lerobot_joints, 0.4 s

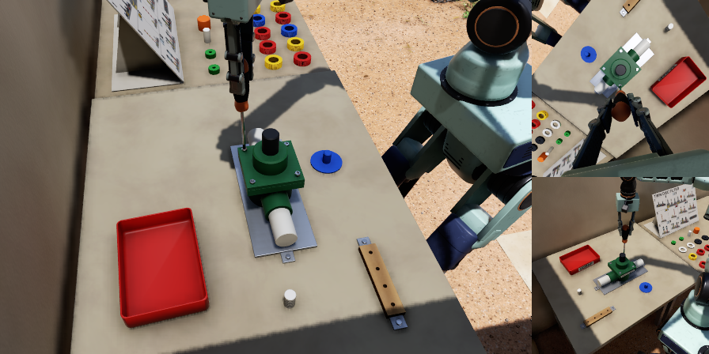R joints 63 48 87 94 -49 85 -112, 504 -87 270, 0 0 -100, 65 76 0, 32. Torso joints 346. Base. Camera 726 516 717, -27 -62 -74, -92 40 1
{"j1.pos": 63.3, "j2.pos": 48.4, "j3.pos": 86.6, "j4.pos": 94.1, "j5.pos": -48.5, "j6.pos": 84.9, "j7.pos": -112.0, "grip.pos": 23, "t1.pos": 346.3, "forward.pos": 0.0, "left.pos": 0.0, "turn_left.pos": 0.0}

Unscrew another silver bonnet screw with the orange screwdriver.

{"j1.pos": 62.9, "j2.pos": 44.5, "j3.pos": 83.1, "j4.pos": 93.3, "j5.pos": -44.3, "j6.pos": 82.5, "j7.pos": -92.1, "grip.pos": 17, "t1.pos": 347.7, "forward.pos": -0.1, "left.pos": 0.1, "turn_left.pos": 0.0}
